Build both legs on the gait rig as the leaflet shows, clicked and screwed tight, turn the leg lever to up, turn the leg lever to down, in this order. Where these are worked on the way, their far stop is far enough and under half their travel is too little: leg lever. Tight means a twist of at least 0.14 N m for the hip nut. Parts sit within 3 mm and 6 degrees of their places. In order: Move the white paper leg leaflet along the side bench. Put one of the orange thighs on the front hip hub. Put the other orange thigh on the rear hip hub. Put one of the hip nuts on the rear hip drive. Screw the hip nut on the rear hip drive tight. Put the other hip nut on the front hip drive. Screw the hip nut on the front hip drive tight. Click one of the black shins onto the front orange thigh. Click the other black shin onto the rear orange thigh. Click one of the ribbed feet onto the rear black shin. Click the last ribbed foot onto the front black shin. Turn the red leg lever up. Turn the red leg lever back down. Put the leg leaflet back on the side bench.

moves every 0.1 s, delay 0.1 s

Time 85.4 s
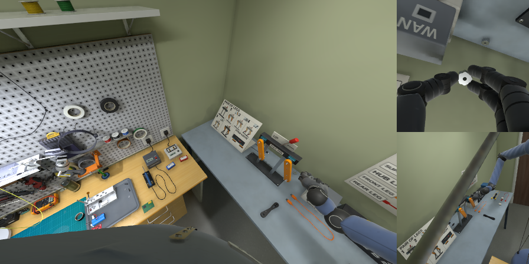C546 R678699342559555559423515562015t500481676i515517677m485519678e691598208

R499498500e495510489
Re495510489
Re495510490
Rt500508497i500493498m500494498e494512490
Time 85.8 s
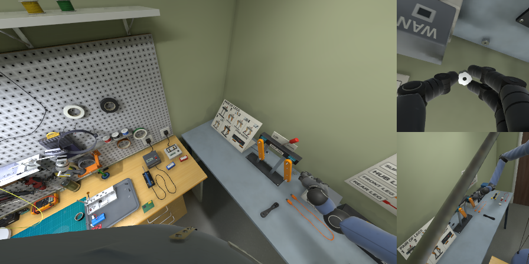C546 R678699342559555559423515562015t500481676i515517677m485519678e690601204

Re494511489
Re494511489
R498498499500500499500e493512489
Rt500507497e493512489
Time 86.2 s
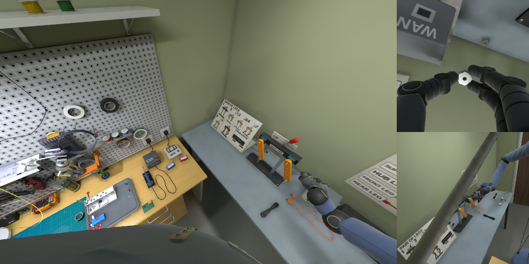C546 R678699342559555559423515562015t500481676i515517677m485519678e687607199

Re493512489
R499498500e492513489
Re491513488
Rt500509497e491514488
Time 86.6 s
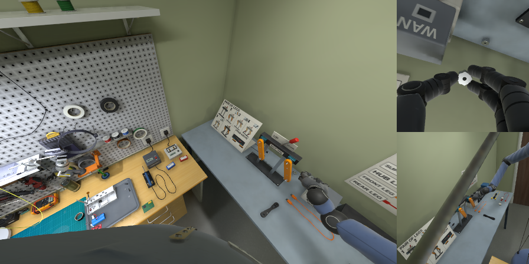C546 R678699342559555559423516562015t500481676i515517677m485519678e683613195

Re490515488
Rm500493498e489515488
Re488516488
Re487518488
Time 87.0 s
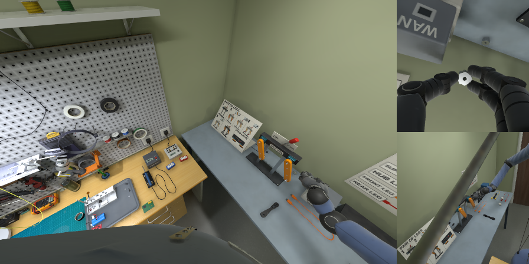C546 R678699342559555559423516562015t500481676i515517677m485519678e679620191

Rt500508497m500494498e487518488
Re486518488
Re484519488
Re483519488
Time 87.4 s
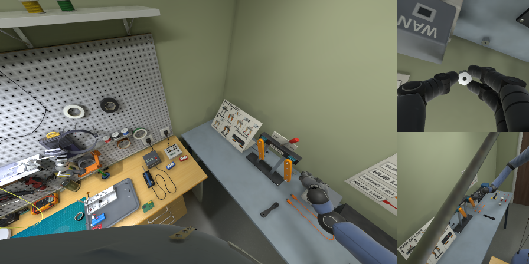C546 R678699342559555559423516562015t500481676i515517677m485519678e675625187

Re482520488
Re480522489
Re479523489
Re478523489
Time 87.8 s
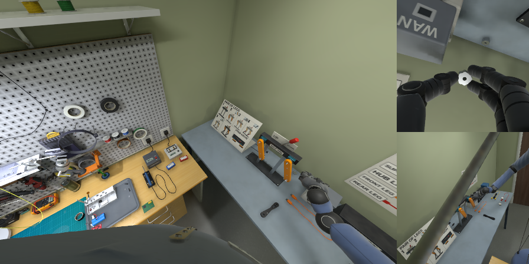C546 R678699342559555559423516562015t500481676i515517677m485519678e667634182

Re476523490
Re475523491
R499498500e473524492
Re472524493
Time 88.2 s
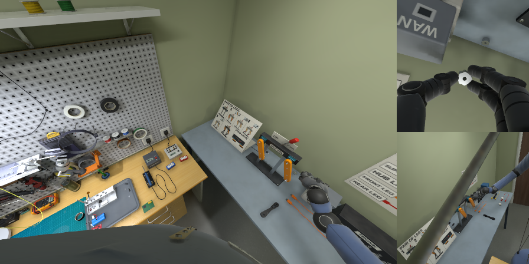C546 R678699343559555559423516562015t500481676i515517677m485519678e658644178

Re471524493
Re470524494
Re469524496
Re467524497
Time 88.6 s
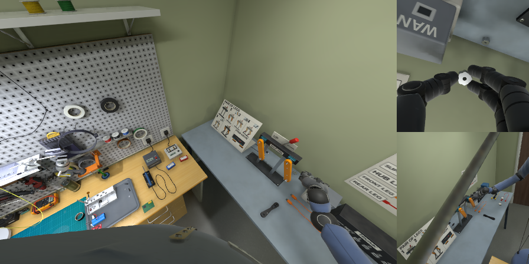C546 R678699343559555559423516562015t500481676i515517677m485519678e642657176

R499498499e467524499
Re466523500
Re466522501
Re467520503
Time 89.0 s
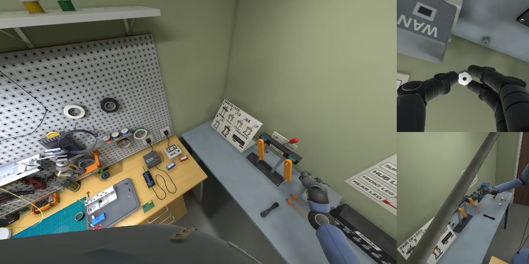C546 R679699343559555559423516562015t500481676i515517677m485519678e628667175

hold
R499498499e491505501
hold
hold
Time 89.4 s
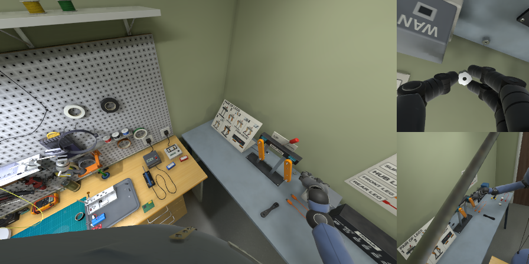C546 R679699342559555559423516562015t500481676i515517677m485519678e623670176

hold
R499495496499500496500
R498490491498499492500
R492482484498499489500
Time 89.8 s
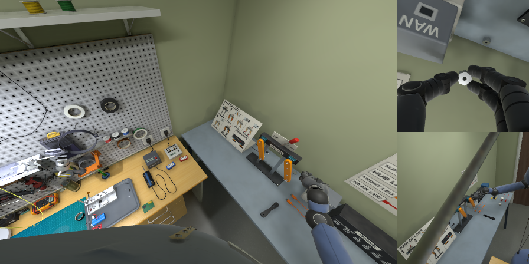C546 R679698341560553559423519561015t500481676i515517677m485519678e624669175

R486473478499499486500
R476468477500499485500
R467466480501499485500
R460468485501500486500
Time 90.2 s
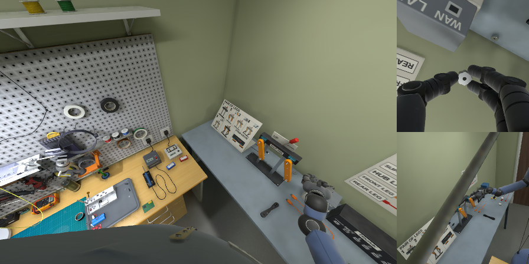C546 R672687333567542561426533559015t500481676i515517677m485519678e621668169

R457470489501500486500
R454473494501500487500
R452475498501501488500
R451478504501501488500
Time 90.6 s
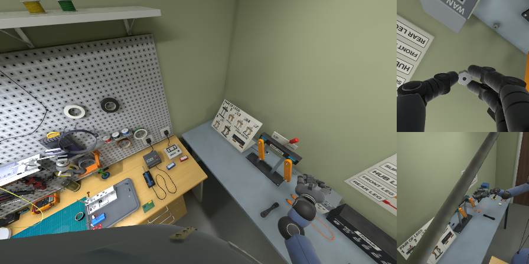C546 R657676329572530562431544558015t500481676i515517677m485519678e609674169

R451479508501500489500t500507498
R451481512501500490500
R451482515501501490500
R451486519500501489500e457516526
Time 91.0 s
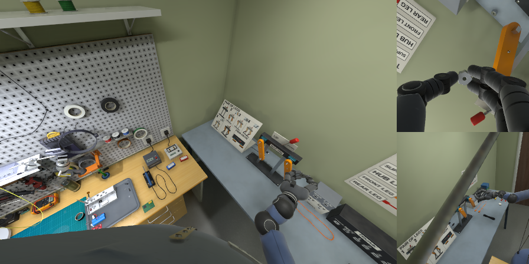C546 R638668332576519563438553558015t500480676i515517677m485519678e588683176

R453490522499501489500i500494498m500495499e463513527
R459496526498502488500t500506498m500496499e469511530
R469501529498502487500
R486503526498502489500i500495498
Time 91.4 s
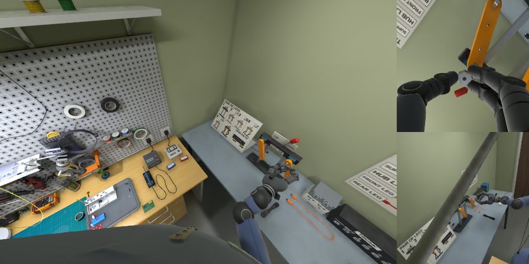C546 R618664342579506560451564558015t500480676i515517677m485519678e569690191

R501502520498502491500t500505498
R505500511
R502499503499500498500
hold
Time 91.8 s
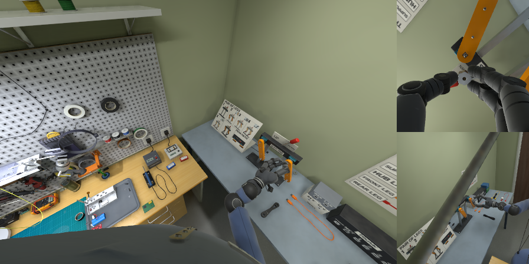C546 R617665349581499558459570558015t500480676i515517677m485519678e569691197

Rt500506498
Ri500494498
Rt500507498
R501502498
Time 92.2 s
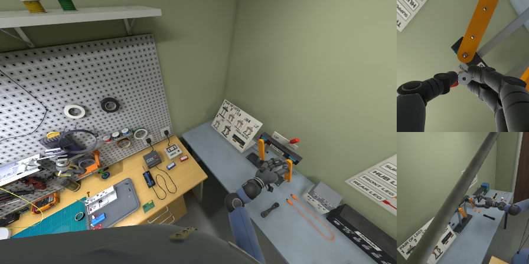C546 R617665349581499559459571558015t500480676i515517677m485519678e569691197

R506508494501499499500
R510511492501498499500
R511511492501497499500
R509508494t500505498i500495498
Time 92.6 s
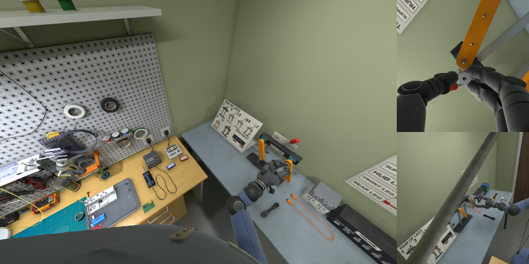C546 R621668347580498560459571558015t500480676i515517677m485519678e575689191

R507506497
R505502501m500497499
R505500503
R505498504
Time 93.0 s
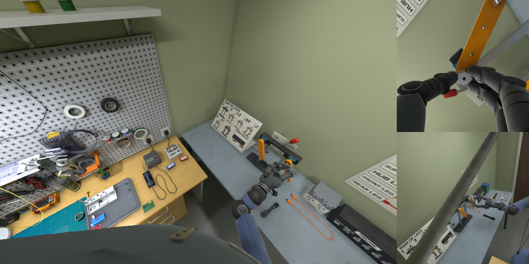C546 R624671347579497561458571557015t500480676i515517677m485519678e577689190

R506498505
R504498504t500506498m500496498
R501498502t500507497i500495498
Rt500509497i500494498m500495498
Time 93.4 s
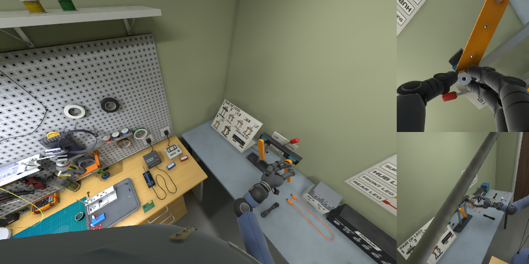C546 R626671348579497561458571557015t500480676i515517677m485518678e578689192

Rt500510497i500493498
Rt500511496i500492497m500493498
R500498501t500512496
R501498502t500511496
Ri500492498
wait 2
R500499502517499512500
R500499501533499524500t500510497i500493498m500494499
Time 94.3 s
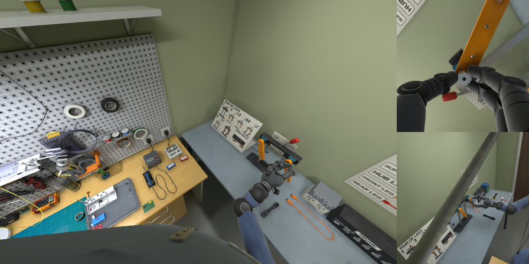C546 R627671349579498561457569558014t500480676i515517677m485518677e578689192

R499499501541498530500t500509497e487501498
R499499501542498530500m500495498
R499499501541498530500t500509497i500494498
R499499501541498531500t500508497i500495498m500496498
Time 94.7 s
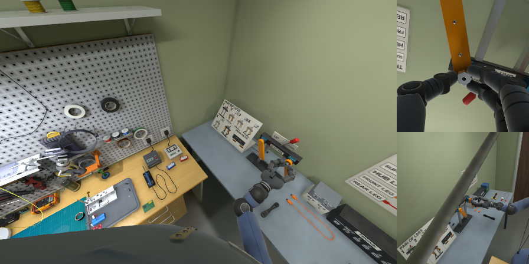C546 R626671348579497561439505579015t500480676i515516677m485518678e571689190

R498499501541498530500e485500499
R498499501542498530500m500496499
R499499501541498530500t500509497i500494498m500495499
R498498501542498531500t500510496i500493498m500494498
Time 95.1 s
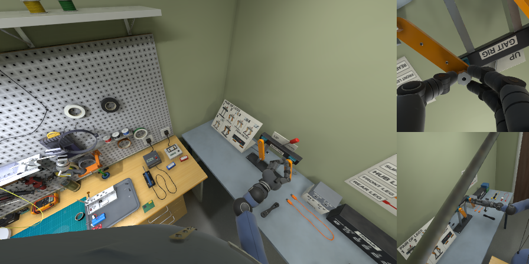C546 R626672349579497561448444565015t500480676i515517677m485518677e565690190

R498498501542498531500t500511496
R498498501541498530500e484500500
R498498501541498530500t500510496
R498497501539498529500
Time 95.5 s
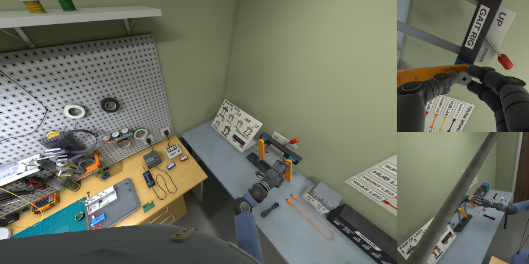C546 R626672349579498561484403517015t500480676i515516677m485518677e557690190

R498497501537498527500
R499497500537498526500e496500500
R498497500536498526500e499500500
R499497500536498526500e503500500
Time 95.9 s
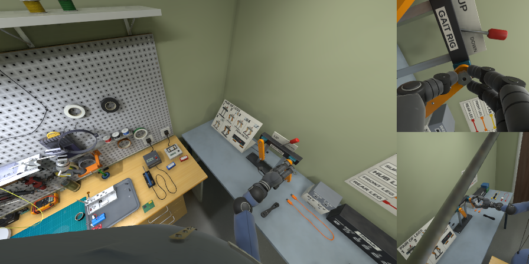C546 R626671349579498561530414458015t500480676i515516677m485518677e550689190

R499497500536499527500e502500500
R499497500536499527500e503500500
R499497500535499526500e504500500
R499497500536498526500e502500499
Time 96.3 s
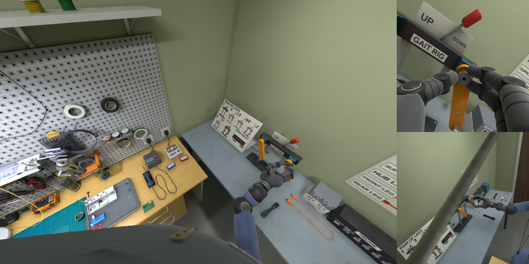C546 R626671349579498561556463426015t500480676i515516677m485518677e551689190

R499497500536498526500e501500499
R499497499536499526500t500511496e499500499
R499498499536499526500e504500499
R499498499536498526500
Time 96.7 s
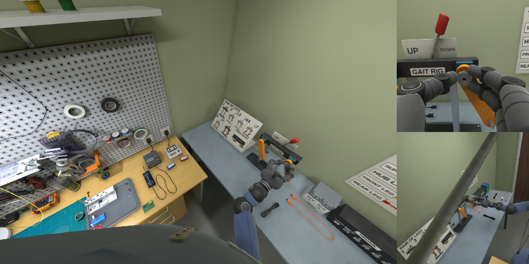C546 R626671349579498561559526424015t500480676i515516677m485518677e550689190

R499498499536498526500i500492497e502500498
R499498499536498527500e501500499
R499498499535498526500e505500499
R499498499536498526500e504500499
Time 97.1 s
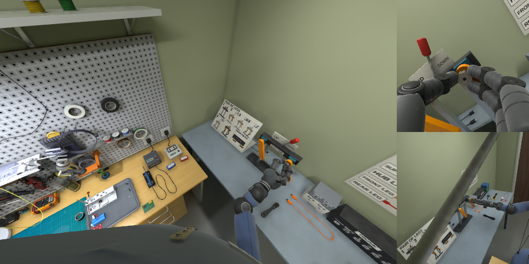C546 R626671349579498561539579453015t500480676i515517677m485518677e550689190

R499499499530499522500e505500499
R499499499517499512500t500510497i500493498
R499499500506500504500
Rt500509497i500494498m500495499
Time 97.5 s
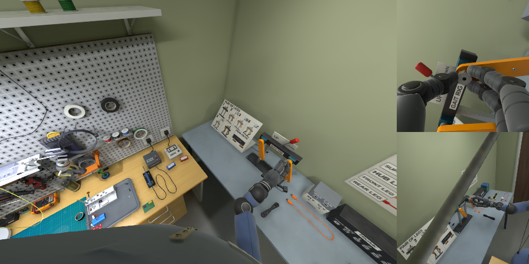C546 R626671349579497561516597483015t500480676i515517677m485518677e551689189

Rt500508497m500496499
Re507501499
Ri500495498e516501499
Rt500507497m500496499e523501499
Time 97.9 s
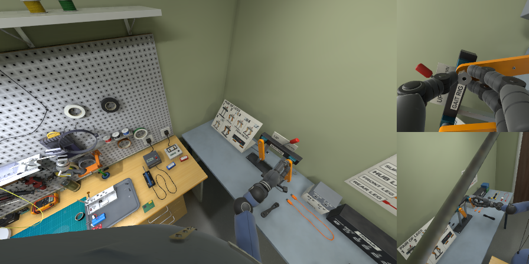C546 R626671349579497561516597484015t500480676i515517677m485519677e552689190

R499498500e525501500
Re526501500
R498498500499502502500t500504498i500497499m500498499e512502508
R497498501496508505500t500501500i500499500m500499500e483504525
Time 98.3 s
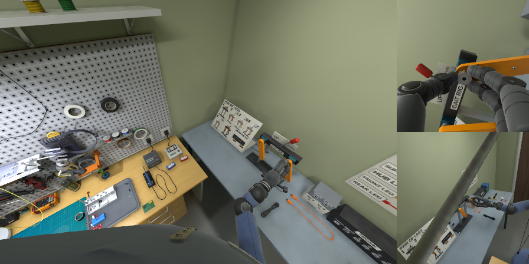C546 R626670349579497561516597484015t500480676i515517677m485519677e561690190

R496498501495510506500t500499500i500501500m500501500
R496498501497506504500t500497500i500503500m500503500
R498498500492501497500t500496500i500503500m500504500e486501507
R499499499478499488500t500495500i500504500m500505500
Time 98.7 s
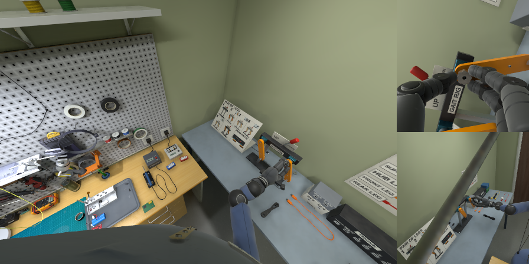C546 R626670349584505553508597478019t500478676i515520678m485520678e554691198

R499499499466498480500i500505500
R498499500460498476500m500503500
R499500500457497474500e518500502
R498499500456497474500
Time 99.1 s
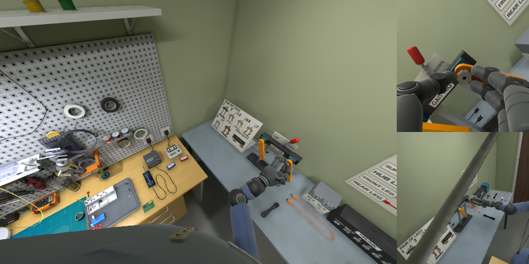C546 R625670349585506553535568436029t500473677i515525678m485525678e556691199

R498499500457497473500
R499499500456497473500e519500502
R499499499456497473500
R499499499457498474500
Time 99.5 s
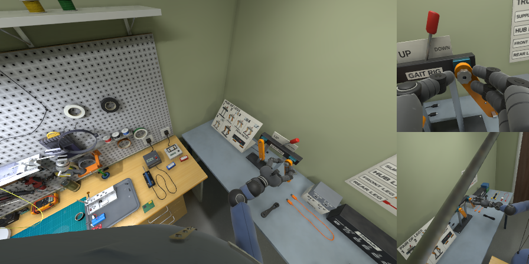C546 R625671349584506553553500415030t500473677i515526678m485525678e563691200

R498500499458498475500e515500503
R498499500458498475500
R499499500457497474500
R499499499458497475500e516500502
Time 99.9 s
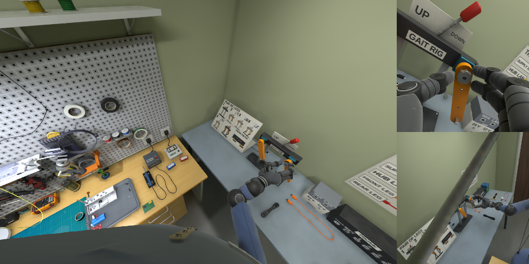C546 R625671349585506553543435438030t500473677i515526678m485525678e569691201

R499499499458497475500
R500498499458498475500
R499498499458498474500e514498503
R499498499458497475500
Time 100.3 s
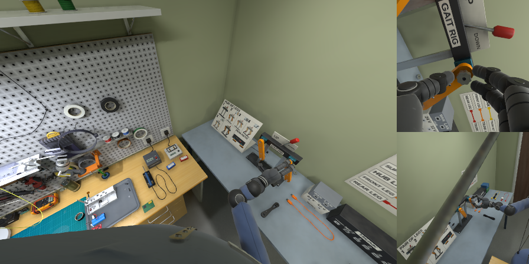C546 R625671349585506553517403484030t500473677i515526678m485525678e573691201

R500499498459498476500
R499499499461498476500e493501499
R498498499461498476500e489501497
R498498499459497476500
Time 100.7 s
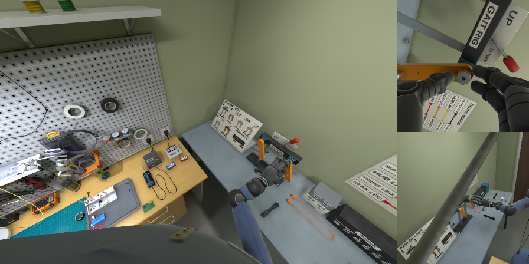C546 R625672349585506553477415547030t500473677i515526678m485525678e574691201

R499497499459497475500
R500498499459497475500
R499498499460498476500e499501500
R499498499461498476500e489502499
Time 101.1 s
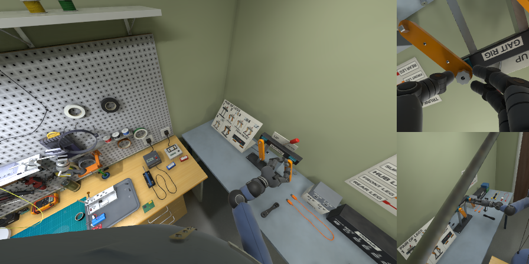C546 R626671348585506553453460579030t500473677i515526678m485525678e577691202

R498498500462498477500
R499497500461498476500
R500498500459497475500
R500499500459497475500
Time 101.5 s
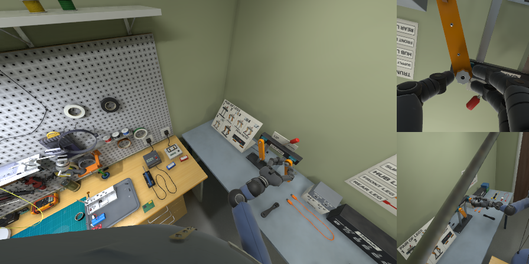C546 R626670349585506553449534579030t500473677i515526678m485525678e577691202

R499498500459497475500
R498497500464498478500e502499502
R499498500478499487500
R498499499492500495500
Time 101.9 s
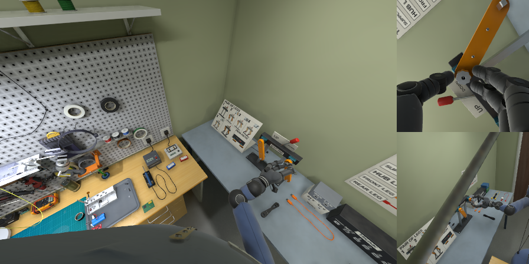C546 R626670349585506553466583544030t500473677i515526678m485525678e578691203

R499499499
hold
hold
Rt500501500
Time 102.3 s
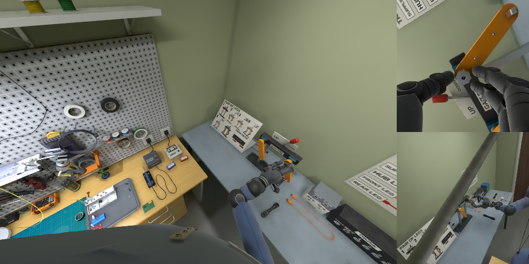C546 R626671349585506553468585542030t500473677i515526678m485525678e579691203

Rt500505500i500496500m500496500
hold
Rt500505500
Rt500504500i500496500m500496500
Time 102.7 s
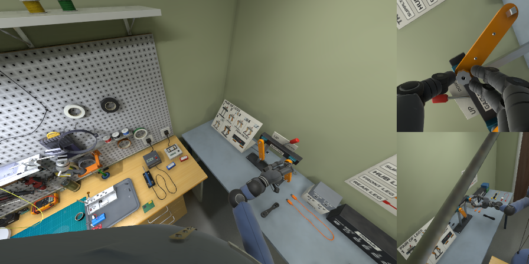C546 R626671349585506553468585542022t500477677i515522678m485522678e578691203

Rt500499500i500496501m500496501
Rt500503499i500499500m500499500
Rt500510496i500495498m500495498
Rt500513495i500494497m500494497
R498499499510500506500
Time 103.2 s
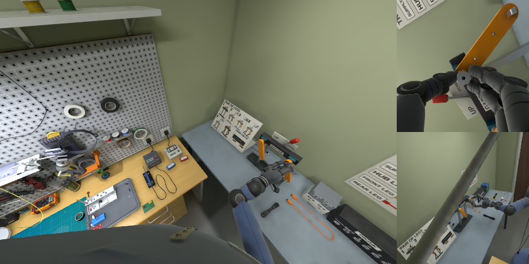C546 R626671349585506553468585542017t500479676i515519677m485518677e578691203

R498499499527501516500t500514494i500493497m500493497
R498499499539503523500t500516494i500491497m500492497
R497499500542503525500t500517494i500490497m500490497
R497499500543502526500t500517493i500489496
